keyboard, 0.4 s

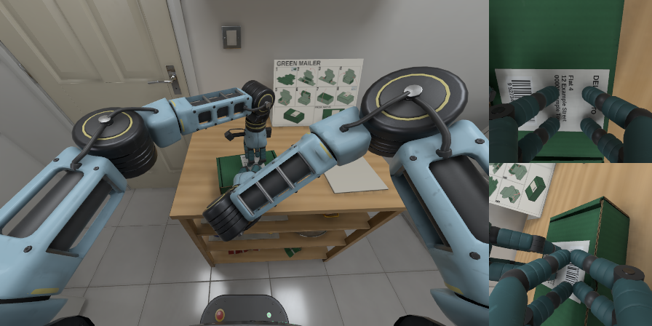R 39 401 318, 33 48 81, 29 76 -57, 0, tips 19 -6 130, 19 7 130, -19 9 130, -19 -5 129. L 32 414 404, 0 100 1, -18 -1 98, 21, tips 19 19 131, 19 -19 131, -19 -19 131, -19 18 131. Base. Head 0 47. Camera 500, 0 73 68, 100 0 0

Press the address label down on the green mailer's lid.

R> w1 middle 0 -2 -1 ring 0 3 0 L> f3 z2 thumb 0 1 0 ring 0 2 0
